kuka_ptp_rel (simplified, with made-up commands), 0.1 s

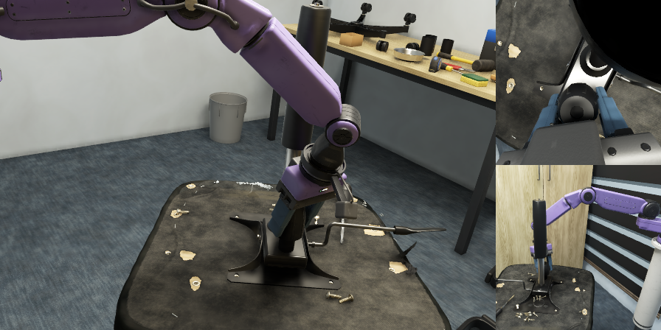R joints 15 -28 77 53 19 62 -133, 574 137 803, -24 24 -94, 70 71 0, 50. Camera 580 -610 1247, -11 90 -42, 98 16 10

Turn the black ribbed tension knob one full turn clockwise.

PTP_REL {A1 0.77, A2 -0.64, A3 -1.36, A4 3.19, A5 1.89, A6 -3.35, A7 3.92}
GRIP(37.3)
